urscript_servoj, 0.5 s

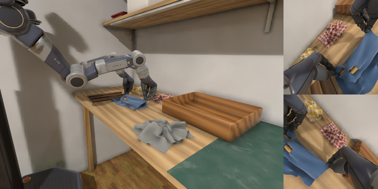R joints -20 48 37 63 -12 -80 -34, 626 -162 821, -16 -5 -99, 92 34 -16, 0, tips 13 49 123, 22 49 125, 5 54 127, -13 47 121, -28 49 109. L joints -11 41 -15 68 0 -81 22, 590 34 814, -17 1 -99, -98 6 17, 0, tips 15 -40 126, 21 -53 126, 8 -50 127, -12 -47 122, -28 -49 110. Torso joints 553. Base. Camera 226 -893 1070, 44 86 -27, 89 -46 1
servoj([-0.3449, 0.8413, 0.6486, 1.0939, -0.2117, -1.3912, -0.5868]) # right
rq_move(255) # right
set_thumb([0.013, 0.049, 0.123]) # right
set_index([0.022, 0.049, 0.125]) # right
set_middle([0.005, 0.054, 0.127]) # right
set_ring([-0.013, 0.047, 0.121]) # right
set_little([-0.028, 0.049, 0.109]) # right
servoj([-0.1910, 0.7074, -0.2696, 1.1807, 0.0052, -1.4158, 0.3800]) # left
rq_move(255) # left
set_thumb([0.015, -0.040, 0.126]) # left
set_index([0.021, -0.053, 0.126]) # left
set_middle([0.008, -0.050, 0.127]) # left
set_ring([-0.012, -0.047, 0.122]) # left
set_little([-0.028, -0.049, 0.110]) # left
set_torso([0.553])
set_base([0.000, 0.000, 0.0000])

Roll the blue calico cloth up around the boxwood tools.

servoj([-0.3046, 0.8784, 0.6374, 0.9433, -0.2212, -1.2928, -0.5778]) # right
set_thumb([0.019, 0.076, 0.109]) # right
set_index([0.019, 0.033, 0.118]) # right
set_middle([0.005, 0.041, 0.121]) # right
set_ring([-0.013, 0.047, 0.122]) # right
servoj([-0.1901, 0.7389, -0.2630, 1.0719, 0.0150, -1.3435, 0.3686]) # left
rq_move(254) # left
set_thumb([0.019, -0.075, 0.108]) # left
set_index([0.020, -0.034, 0.118]) # left
set_middle([0.005, -0.038, 0.120]) # left
